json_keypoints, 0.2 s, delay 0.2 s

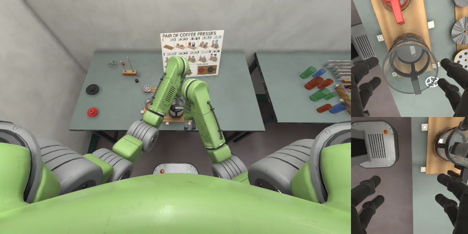R 366 -69 205, 0 0 -100, 100 -1 0, 88, tips 18 -52 147, 18 52 147, -18 52 147, -18 -52 147. L 504 -7 177, 1 1 -100, 96 -27 1, 97, tips 19 56 147, 18 -57 147, -18 -56 147, -18 57 147. Base. Head 0 66. Camera 92 -1 854, 41 0 -91, 0 -100 0
{"right": {"points": [365.9, -68.7, 325.0, 311.7, -68.0, 205.1, 419.7, -69.0, 205.0], "thumb": [18.1, -52.3, 146.6], "index": [18.4, 51.7, 147.2], "middle": [-18.4, 51.6, 147.0], "ring": [-18.4, -51.8, 146.6]}, "left": {"points": [503.2, -8.2, 297.2, 560.2, -23.1, 177.6, 447.9, 8.5, 176.9], "thumb": [18.5, 56.1, 146.7], "index": [18.4, -56.5, 146.6], "middle": [-18.4, -56.5, 146.5], "ring": [-18.4, 56.6, 146.5]}, "base": [0.0, 0.0, 0.000], "head": [0.000, 1.152]}

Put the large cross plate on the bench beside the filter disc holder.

{"right": {"points": [366.4, -68.9, 325.2, 310.5, -68.2, 205.2, 422.1, -69.3, 205.2], "thumb": [18.2, -53.9, 146.5], "index": [18.4, 53.9, 147.0], "middle": [-18.4, 53.8, 146.8], "ring": [-18.4, -54.0, 146.5]}, "left": {"points": [503.9, -8.4, 324.4, 545.9, -19.1, 204.5, 462.6, 4.3, 204.4], "thumb": [18.5, 43.0, 146.8], "index": [18.4, -37.9, 146.6], "middle": [-18.4, -37.3, 146.5], "ring": [-18.4, 37.5, 146.5]}, "base": [-0.1, 0.0, 0.000], "head": [0.001, 1.150]}
